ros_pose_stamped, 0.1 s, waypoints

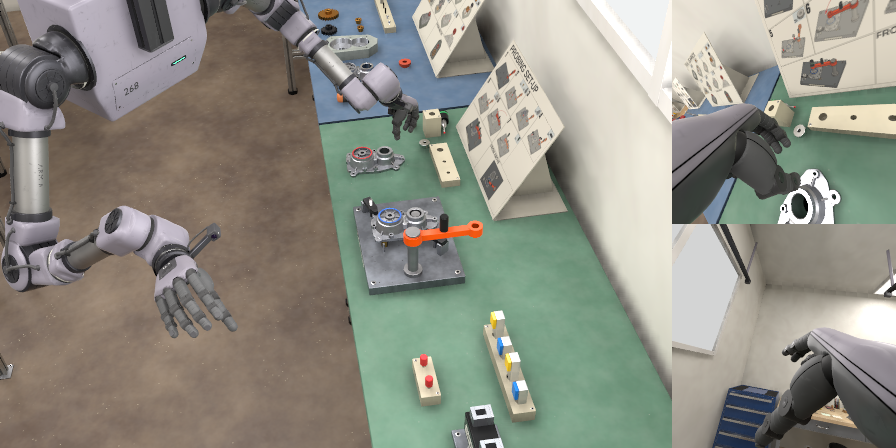R 569 -330 464, 88 -15 -44, 32 -50 80, 96, tips 15 -12 123, 26 105 124, 5 106 125, -16 106 122, -40 102 103. L 201 651 91, -7 -8 -99, 2 -100 8, 37, tips 15 -21 124, 23 -73 126, 5 -73 125, -11 -40 66, -27 -37 59. Base. Camera 1238 -794 1333, -51 56 -66, 78 63 -7
right_pose: {position: {x: 0.5687, y: -0.3303, z: 0.4644}, orientation: {x: 0.757, y: 0.386, z: 0.424, w: 0.315}}
right_gripper: {position: 0.0960}
right_thumb: {thumb_x: 0.0150, thumb_y: -0.0121, thumb_z: 0.1231}
right_index: {index_x: 0.0259, index_y: 0.1054, index_z: 0.1244}
right_middle: {middle_x: 0.0050, middle_y: 0.1063, middle_z: 0.1253}
right_ring: {ring_x: -0.0161, ring_y: 0.1062, ring_z: 0.1217}
right_little: {little_x: -0.0397, little_y: 0.1020, little_z: 0.1032}
left_pose: {position: {x: 0.2011, y: 0.6512, z: 0.0914}, orientation: {x: 0.999, y: 0.007, z: -0.036, w: 0.039}}
left_gripper: {position: 0.0375}
left_thumb: {thumb_x: 0.0154, thumb_y: -0.0205, thumb_z: 0.1243}
left_index: {index_x: 0.0228, index_y: -0.0731, index_z: 0.1256}
left_middle: {middle_x: 0.0050, middle_y: -0.0729, middle_z: 0.1253}
left_ring: {ring_x: -0.0113, ring_y: -0.0399, ring_z: 0.0657}
left_little: {little_x: -0.0270, little_y: -0.0373, little_z: 0.0594}
base: {forward: 0.0000, left: 0.0000, turn_left: 0.000}

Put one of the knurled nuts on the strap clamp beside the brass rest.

right_pose: {position: {x: 0.5688, y: -0.3307, z: 0.4646}, orientation: {x: 0.760, y: 0.385, z: 0.419, w: 0.314}}
left_pose: {position: {x: 0.1736, y: 0.7047, z: 0.0814}, orientation: {x: 0.998, y: 0.059, z: -0.021, w: 0.021}}
left_gripper: {position: 0.0384}
left_thumb: {thumb_x: 0.0155, thumb_y: -0.0205, thumb_z: 0.1244}
left_index: {index_x: 0.0233, index_y: -0.0738, index_z: 0.1257}
left_middle: {middle_x: 0.0050, middle_y: -0.0726, middle_z: 0.1253}
left_ring: {ring_x: -0.0115, ring_y: -0.0401, ring_z: 0.0653}
left_little: {little_x: -0.0272, little_y: -0.0372, little_z: 0.0589}
base: {forward: 0.0001, left: 0.0001, turn_left: 0.000}
